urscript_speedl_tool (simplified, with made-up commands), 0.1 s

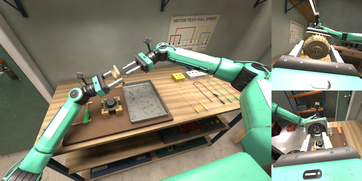R -43 307 474, -87 29 -40, -42 -1 91, 35. L -89 321 454, 87 -30 40, 42 0 -91, 79. Base. Camera 586, 0 68 73, 100 0 0

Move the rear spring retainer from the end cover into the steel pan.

right: speedl(in_tool([-0.001, 0.006, 0.091, 0.00, 0.00, 0.00]), a=5)
right: rq_move(183)
left: speedl(in_tool([0.000, 0.000, 0.000, 0.00, 0.00, 0.00]), a=5)
left: rq_move(95)
set_base([0.000, 0.000, 0.00])
